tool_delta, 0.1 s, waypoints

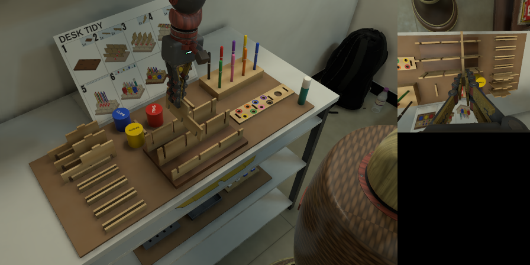R -63 624 700, -13 99 -10, -79 -16 -60, 5. Base. Camera 1604, -1 74 68, 100 1 0

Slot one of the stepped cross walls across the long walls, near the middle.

R499497534500500500495 B500501500
